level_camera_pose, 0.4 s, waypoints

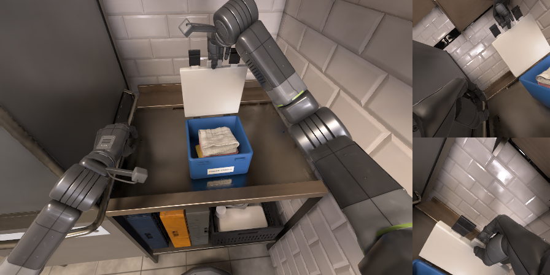R 22 248 586, -4 95 30, -14 -31 94, 5, tips 15 31 124, 21 51 126, 4 52 124, -13 52 122, -28 49 110. L -223 398 370, -1 79 61, 1 61 -79, 18, tips 15 -30 124, 21 -64 125, 4 -63 125, -13 -64 122, -27 -66 109. Base. Head -6 46. Camera 1475, 0 72 70, 100 0 0
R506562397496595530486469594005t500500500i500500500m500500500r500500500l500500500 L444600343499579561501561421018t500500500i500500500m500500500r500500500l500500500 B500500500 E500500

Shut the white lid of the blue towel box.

R507564386494591541487458590000t501514496i499491496m500498500r500499499l500501500 Lt500501500i500500501
